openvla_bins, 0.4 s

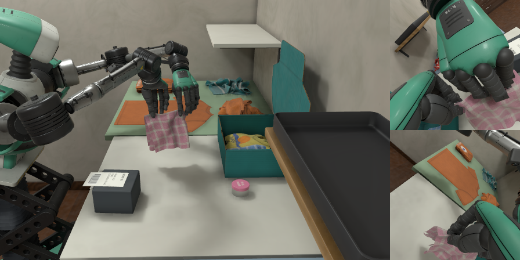R -137 -57 1178, 7 91 40, -2 -40 92, 0, tips 14 39 125, 21 51 126, 6 51 126, -13 49 123, -27 49 109. L -43 -60 1189, 6 97 23, -24 -21 95, 0, tips 14 -38 125, 21 -51 126, 1 -50 126, -13 -47 122, -28 -49 109. Base. Camera 1418, 0 -92 -40

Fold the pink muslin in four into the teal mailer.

128 128 128 128 128 128 0 128 128 128 128 128 128 128 128 128 128 128 128 128 128 128 128 128 128 128 128 128 0 128 128 128 128 128 128 128 128 128 128 128 128 128 128 128 134 125 127
